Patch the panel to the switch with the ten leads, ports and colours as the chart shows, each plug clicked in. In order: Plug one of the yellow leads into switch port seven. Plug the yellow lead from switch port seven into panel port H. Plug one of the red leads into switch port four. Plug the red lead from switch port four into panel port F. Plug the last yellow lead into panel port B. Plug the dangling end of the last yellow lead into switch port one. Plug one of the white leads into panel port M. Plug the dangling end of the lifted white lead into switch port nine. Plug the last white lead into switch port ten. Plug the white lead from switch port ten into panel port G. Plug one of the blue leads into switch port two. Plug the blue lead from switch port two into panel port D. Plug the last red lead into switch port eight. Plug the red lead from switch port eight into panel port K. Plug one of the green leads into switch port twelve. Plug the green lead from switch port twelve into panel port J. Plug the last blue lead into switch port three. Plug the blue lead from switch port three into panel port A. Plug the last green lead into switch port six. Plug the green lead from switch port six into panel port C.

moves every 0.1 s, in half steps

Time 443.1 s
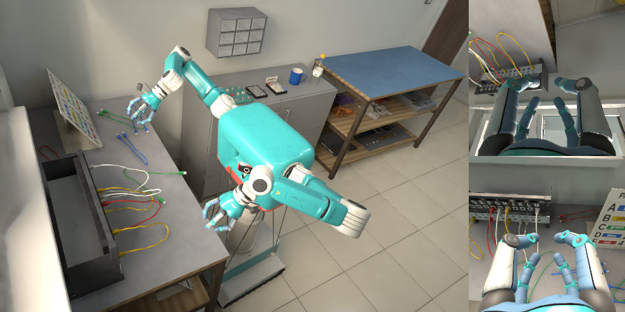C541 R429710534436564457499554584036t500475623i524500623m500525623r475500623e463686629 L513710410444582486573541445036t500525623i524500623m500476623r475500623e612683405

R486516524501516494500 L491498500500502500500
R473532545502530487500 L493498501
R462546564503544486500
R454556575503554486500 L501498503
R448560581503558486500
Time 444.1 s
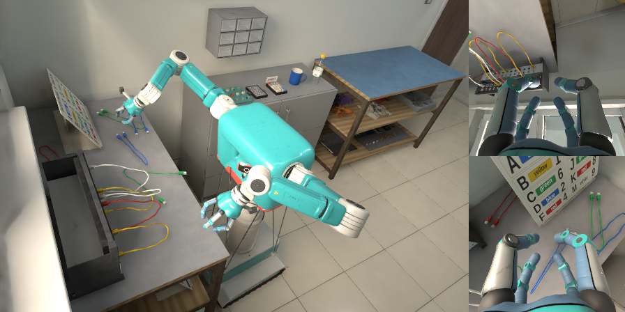C541 R406739571438576520573546550036t500475623i524500623m500525623r475500623e460693630 L511710410444582487573541445036t500525623i524500623m500476623r475500623e611682404

R447562583507560508500
R452564574506554510500
R456564565506546510500
R467566553506536510500
R480566535505524507500
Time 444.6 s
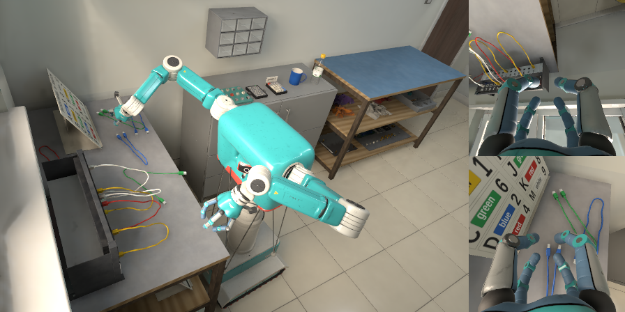C541 R393757591450570551585550515036t500475623i524500623m500525623r475500623e455699625 L511710410444582487573541445036t500525623i524500623m500476623r475500623e611682404

R491568518503512504500
R497564505
R500548500
R502530501
R502514501
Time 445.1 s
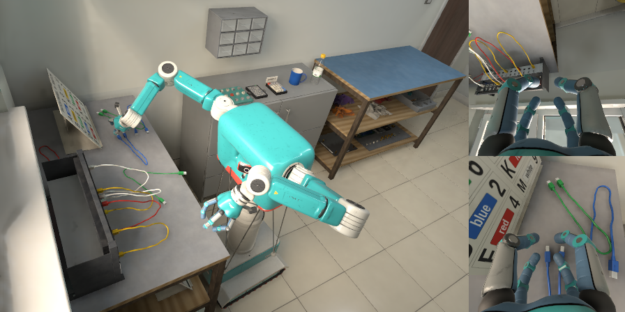C541 R392772594451568555585552511036t500475623i524500623m500525623r475500623e451704622 L511710410444582487573541445036t500525623i524500623m500476623r475500623e611682404

hold
hold
hold
hold
hold
